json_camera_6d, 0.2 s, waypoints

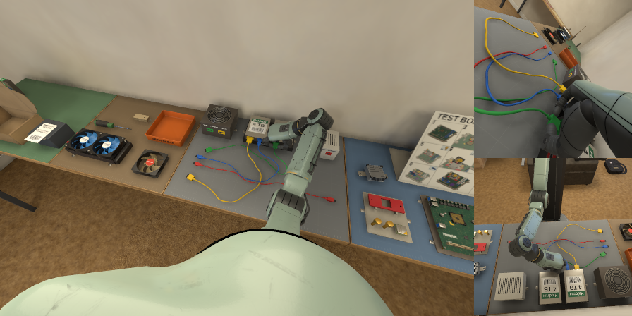R 177 -56 917, 3 37 93, -97 -22 12, 8, tips 24 36 129, 24 74 131, 8 54 75, -13 52 67. Base. Head 23 54. Camera 743, 0 -59 -81
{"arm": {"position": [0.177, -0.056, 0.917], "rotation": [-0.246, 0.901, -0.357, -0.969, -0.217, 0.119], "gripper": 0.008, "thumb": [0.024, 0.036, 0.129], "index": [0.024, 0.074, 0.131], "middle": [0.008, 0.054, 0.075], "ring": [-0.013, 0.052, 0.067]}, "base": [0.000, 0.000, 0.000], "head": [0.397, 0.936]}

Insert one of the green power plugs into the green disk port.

{"arm": {"position": [0.178, -0.059, 0.919], "rotation": [-0.221, 0.907, -0.359, -0.975, -0.193, 0.113], "gripper": 0.000, "thumb": [0.028, 0.060, 0.117], "index": [0.029, 0.051, 0.117], "middle": [0.008, 0.053, 0.076], "ring": [-0.013, 0.051, 0.068]}, "base": [0.000, 0.000, 0.000], "head": [0.397, 0.936]}
